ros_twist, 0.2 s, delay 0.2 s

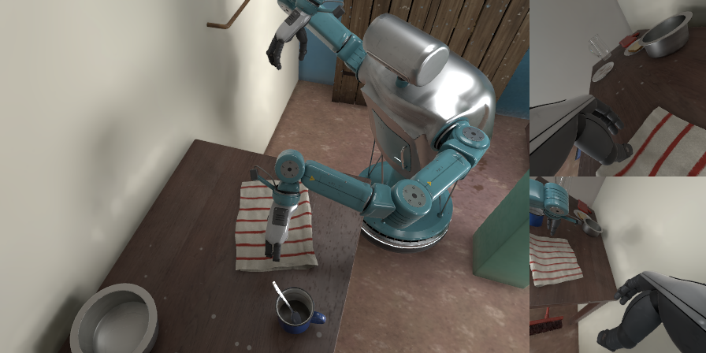R 500 -172 296, 0 0 -100, 100 0 0, 60, tips 15 9 124, 21 84 126, 4 84 125. L 759 233 83, 5 -4 -100, -57 -82 0, 29, tips 15 -25 124, 21 -69 125, 4 -69 125. Camera 925 627 903, -23 -58 -78, -90 43 -5

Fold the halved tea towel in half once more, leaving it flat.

right_twist: {linear: {x: 0.000, y: 0.000, z: 0.000}, angular: {x: 0.00, y: 0.00, z: 0.00}}
right_gripper: {position: 0.060}
right_thumb: {thumb_x: 0.000, thumb_y: 0.000, thumb_z: 0.000}
right_index: {index_x: 0.000, index_y: 0.000, index_z: 0.000}
right_middle: {middle_x: 0.000, middle_y: 0.000, middle_z: 0.000}
left_twist: {linear: {x: -0.002, y: 0.003, z: -0.084}, angular: {x: 0.03, y: -0.25, z: -0.05}}
left_gripper: {position: 0.029}
left_thumb: {thumb_x: 0.000, thumb_y: 0.000, thumb_z: 0.000}
left_index: {index_x: 0.000, index_y: 0.000, index_z: 0.000}
left_middle: {middle_x: 0.000, middle_y: 0.000, middle_z: 0.000}
